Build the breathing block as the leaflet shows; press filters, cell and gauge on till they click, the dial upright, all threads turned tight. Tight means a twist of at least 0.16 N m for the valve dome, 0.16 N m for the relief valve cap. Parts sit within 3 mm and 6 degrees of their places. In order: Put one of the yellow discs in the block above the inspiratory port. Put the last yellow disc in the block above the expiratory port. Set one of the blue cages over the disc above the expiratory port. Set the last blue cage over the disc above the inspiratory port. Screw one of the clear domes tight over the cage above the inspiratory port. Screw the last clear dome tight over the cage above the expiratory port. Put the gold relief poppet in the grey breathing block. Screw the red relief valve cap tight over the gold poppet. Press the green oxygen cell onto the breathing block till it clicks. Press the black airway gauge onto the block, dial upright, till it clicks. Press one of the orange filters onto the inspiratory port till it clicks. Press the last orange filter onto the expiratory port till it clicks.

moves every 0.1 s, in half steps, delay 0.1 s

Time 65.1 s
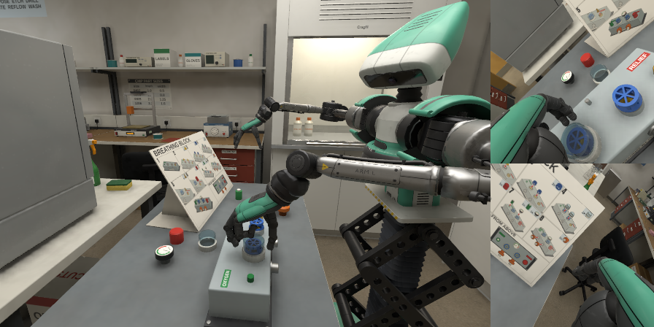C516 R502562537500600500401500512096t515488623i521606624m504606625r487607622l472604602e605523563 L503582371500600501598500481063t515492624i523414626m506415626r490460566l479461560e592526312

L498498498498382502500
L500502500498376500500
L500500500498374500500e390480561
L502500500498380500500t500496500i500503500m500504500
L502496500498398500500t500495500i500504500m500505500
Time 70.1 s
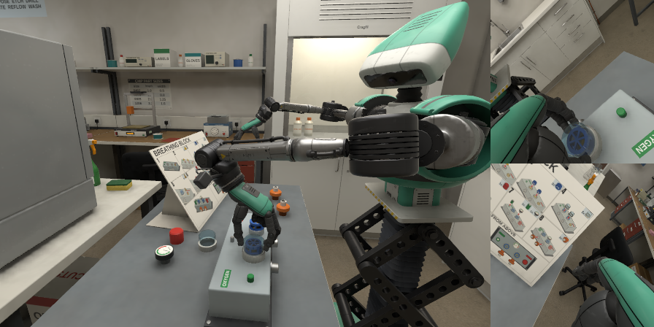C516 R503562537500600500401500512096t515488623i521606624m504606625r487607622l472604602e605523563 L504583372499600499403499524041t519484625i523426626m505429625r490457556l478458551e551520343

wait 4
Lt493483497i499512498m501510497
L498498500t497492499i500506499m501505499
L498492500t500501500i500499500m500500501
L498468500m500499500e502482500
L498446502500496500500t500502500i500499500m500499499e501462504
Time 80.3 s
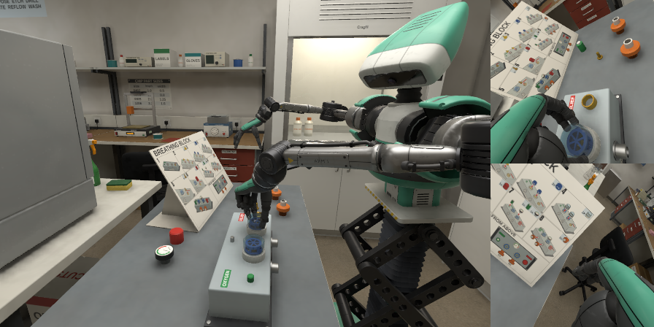C516 R502562537500600500401500512096t515488623i521606624m504606625r487607622l472604602e605523563 L506581396499600499538500407041t515483624i524426625m506426625r490457556l478458551e576518319

L500500500502612500500
L500500502502618500500e420502563
L500498502500620502500
L500498502500622502500t500479496i499509499e422498582
L500498500500622502500
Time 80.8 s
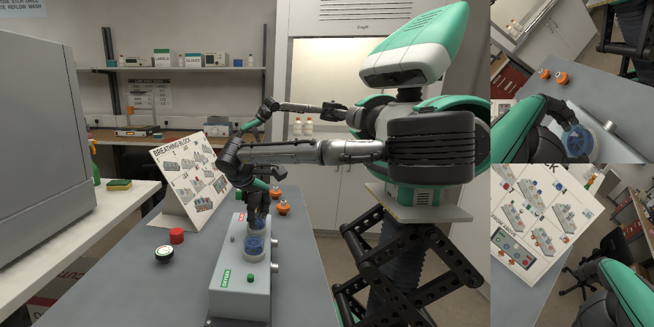C516 R502562536500600500401500512096t515488623i521606624m504606625r487607622l472604602e605523563 L506581396498600501445500417041t516483624i524426625m506426625r490457556l478458551e560518332

L498498500498622502500e437498587
L498498502498620502500e451492582
L498498502498620502500
L498498502498612502500t498480496e474488558
L498498502498594502500
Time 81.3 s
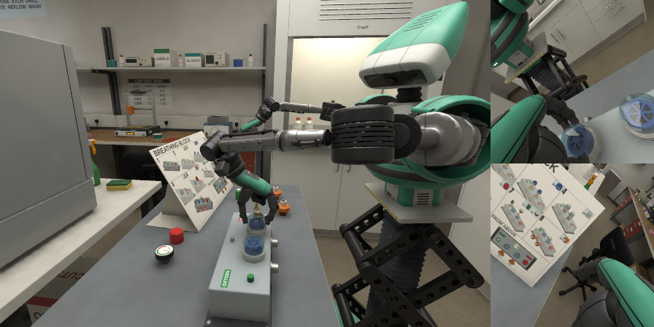C516 R502562536500600500401500512096t515488623i521606624m504606625r487607622l472604602e605523563 L506581396500600503400500505041t516482624i524426625m506426625r490457556l478458551e546518351

L498498502497568504500
L500498502498536502500
hold
L500498502500502502500
hold
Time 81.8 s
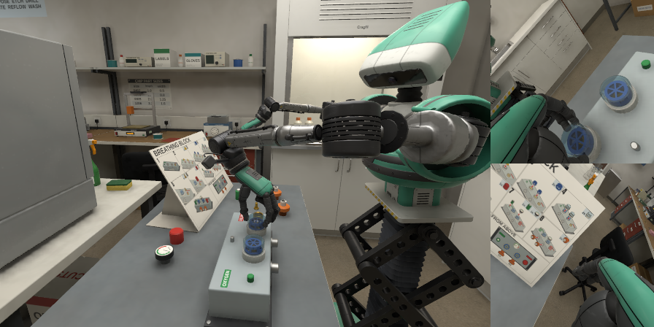C516 R502562536500600500401500512096t515488623i521606624m504606625r487607622l472604602e605523563 L506581396501600502410500543041t516482624i524426625m506426625r490457556l478458551e544517357

hold
L498498500499498504500t498483497i499509499m500509498
L498498500500494502500t499493499i500504499m500504499
L498498500500482502500t500501500i500499500m500499500
L498500500500464502500e501498494
L500500500500430502500t501502500i499498500m500499500
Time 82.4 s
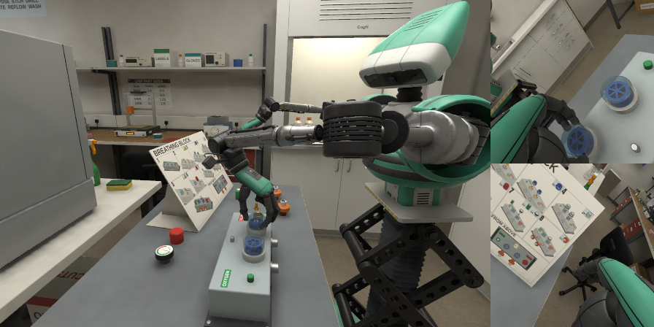C516 R502562537500600500401500512096t515488623i521606624m504606625r487607622l472604602e605523563 L506581396500600502408500539043t516483624i525425625m506424626r490457556l478458551e544517356

L500500500500398502500t500502500i499498500m500498500
L500500498500380500500t500504500i500496500m500496500e531508437
L501500496500376498500t500508500i500492500m500491500r500501502l500501501
L502498498502374500500t499506500m500493500r500502506l501502505e554500415
L502500500502374500500r500501504l500502504
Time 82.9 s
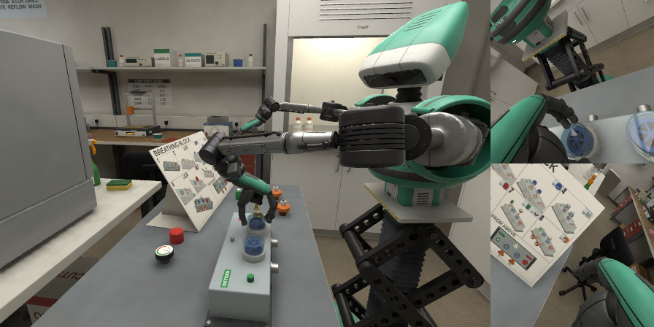C516 R502562537500600500401500512096t515488623i521606624m504606625r487607622l472604602e605523564 L506581396499600501409499459054t516488624i524419626m506419626r490457556l478458551e549518345

L502498500502376500500r500501506l501501506e577500412
L502498500502376500500r500501505
L502500500500378500500l501500504e584492429
L502500500502380500500
L502498500502392500500r500500501
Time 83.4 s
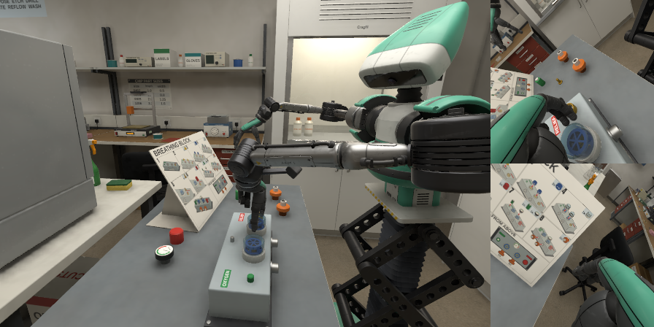C516 R502562537500600500401500512096t515488623i521606624m504606625r487607622l472604602e605523563 L506582396499600500492500400062t515492624i524415626m506415626r490460565l479461559e567518325

L502500500502404500500
L500500502500414502500
L500500502500416502500
L500498502500414500500
L500498502500412500500
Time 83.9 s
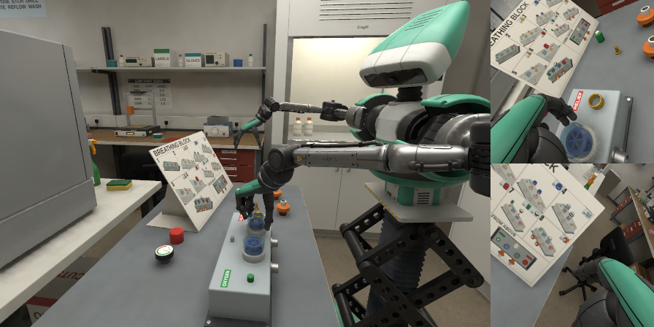C516 R502562537500600500401500512096t515488623i521606624m504606625r487607622l472604602e605523563 L506582396499600500568500427062t515492624i524415626m506415626r490460566l479460560e579517318

L498500502500406500500
L498500500500400500500e455478530
L498500500500390500500
L498498500498382500500
L498498500498376500500e408474583
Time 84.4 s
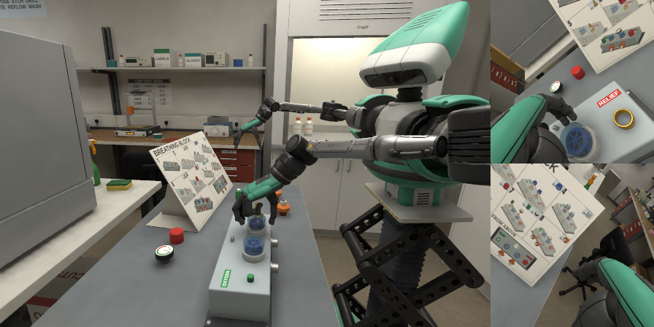C516 R502562537500600500401500512096t515488623i521606624m504606625r487607622l472604602e605523563 L506581396500600501600500501062t515492624i524415626m506415626r490460566l479460560e571514323

L498498500498374500500
L500500498498374498500e424488593
L500500500498376498500t500499500i500501500m500501500
L500498500498392498500t500495500i500505500m500505500
L502500500498412498500e466498558
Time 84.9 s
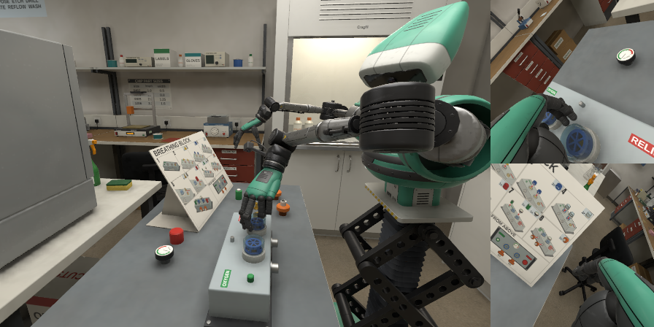C516 R502562537500600500401500512096t515488623i521606624m504606625r487607622l472604602e605523563 L505581396499600502548499588062t515492624i524415626m506415626r490460566l479460560e552511343

L502498500498444498500t500495500i500505500m500505500e481480541
L502498500t500496500i500505500m500505500
L502498500500514498500t500496500i500505500m500506500
L502500500500544500500t500496500i500505500m500506500
L500500498500578500500t500496500i500505500m500501500
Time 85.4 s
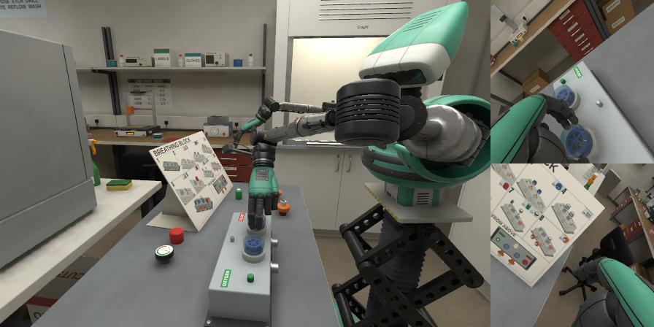C516 R502562537500600500401500512096t515488623i521606624m504606625r487607622l472604602e605523563 L505581397500600501511499599047t515485624i524423626m506423626r490460566l479460560e548509351

L500502500500604500500t500501500i500506500
L502502500500618500500t500496500i500502500m500504499
L504502501500622500500t500487498i499504499m500508498r500500498l500500498
L504500501502624500500t500479496i499508498m500511497r500500497e584518407
L504500501502626500500t500479496i499509498l501500497
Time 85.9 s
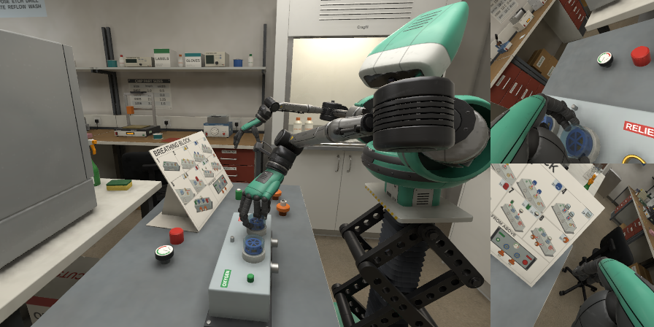C516 R502562537500600500401500512096t515488623i521606624m504606625r487607622l472604602e605523563 L505581397500600500582500557043t516484625i524426626m506425626r490460565l479460559e558509335

L502500500502620500500t500479496i499511498m500512497r500500497
L502500500502612502500r500500497l501500498e574530446
L502500498502602502500l500500498
L502500498502594500500r500500497l500500498
L500500498502586500500
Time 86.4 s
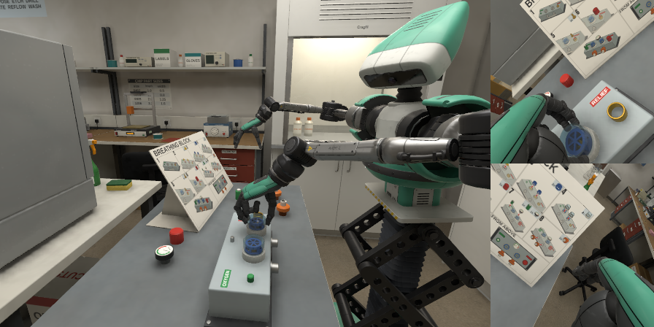C516 R502562537500600500401500512096t515488623i521606624m504606625r487607622l472604602e605523563 L506581397499600499593501463041t516482624i524427625m506425626r490460561l479460555e577516319

L500498500502584500500t500480496r500499497l500499498
L500498500502584500500
L500498500502586500500
L500498498502592500500r499499498l500499498
L500498498500604500500
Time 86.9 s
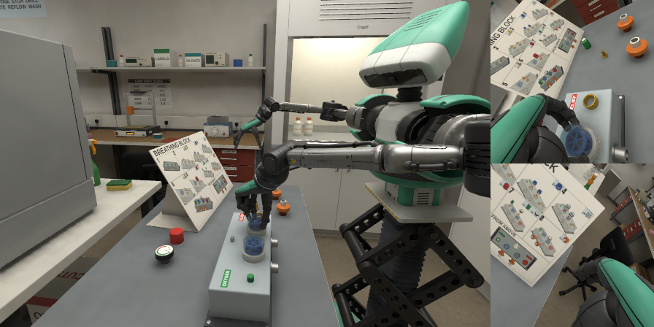C516 R502562537500600500401500512096t515488623i521606624m504606625r487607622l472604602e605523563 L506582397499600500544501410041t516483625i524427625m506426626r490459558l479459553e576518319

L498498500500614500500
L498498500500620500500r500498499e420504563
L498498500502624500500
L498498500500626502500e419496586
L498496500500626502500
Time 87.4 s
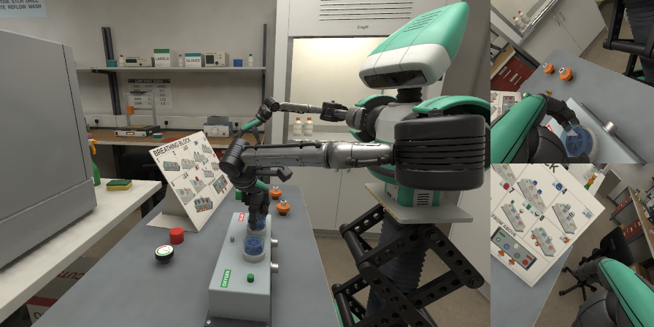C516 R503562536501600500401500512096t515488623i521606624m504606625r487607622l472604602e605523563 L506582396498600501452500413041t516483625i524427626m507426626r490457556l478458551e559520332

L498496500498624502500t498479496e439494588
L496498499498624500500
L496496501496626501500e460486578
L496496501498618502500
L498496502498598502500
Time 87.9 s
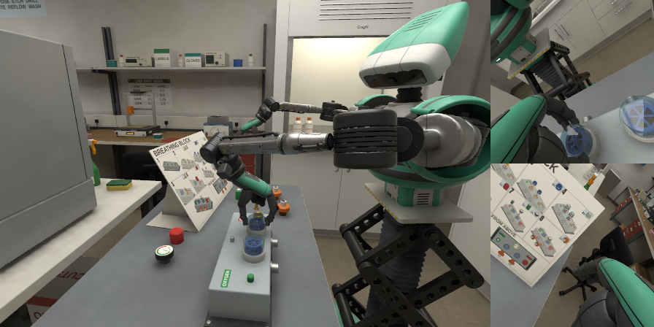C516 R502562536500600500401500512096t515488623i521606624m504606625r487607622l472604602e605523563 L506582396499600503400499500041t516482625i524426626m507425626r490457556l478458551e546519351

L498496502498568502500e491488523
L498496502496536501500
hold
hold
L500496502500498502500t499483496i499509498m499511497
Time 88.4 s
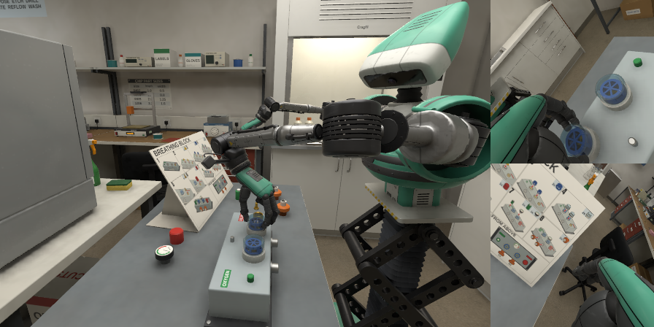C516 R502562536500600500401500512096t515488623i521606624m504606625r487607622l472604602e605523563 L506582396500600502413499550041t516482625i524426626m507425626r490457556l478458551e544516357

L500496502500494502500t499493499i500504499m500505499
L500496502500482502500t500501500i500499500m500499500
L498496502500464502500t500501500
L500498502500430500500t500501500i499498500m500499500
L500500500500398500500t500502500i499498500m500499500e516512462
